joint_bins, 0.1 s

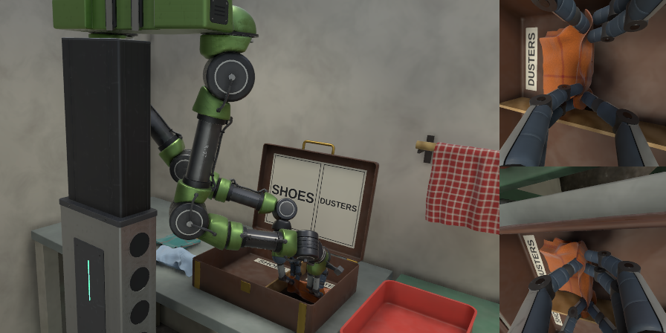R joints 44 -20 100 53 -48 111, 386 -386 845, 28 2 -96, -96 0 -28, 0, tips 0 -8 146, 12 11 146, -12 7 148. L joints -55 32 43 26 -81 43, 386 -288 846, 27 -24 -93, -96 0 -28, 0, tips 0 7 143, 12 -8 147, -12 -12 145. Torso joints 758. Base. Camera -784 -904 1532, 80 56 -23, 58 -81 5

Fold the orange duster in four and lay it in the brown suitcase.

129 128 128 128 128 127 0 128 128 128 128 128 128 128 128 128 128 128 128 128 128 128 0 128 128 128 128 128 128 128 128 128 128 128 128 128
